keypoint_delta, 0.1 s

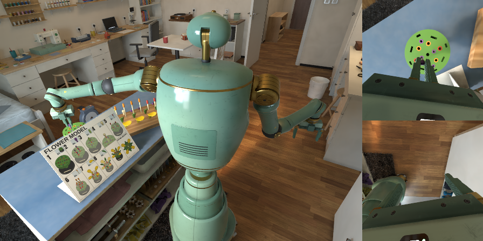R 687 834 974, 1 100 0, 95 -1 -30, 110. L -698 696 1020, -5 98 17, 96 0 29, 11. Base. Camera 876, -3 57 82, 100 5 0

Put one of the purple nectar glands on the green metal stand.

R500500500 L501504501488501496509501502 B500500500
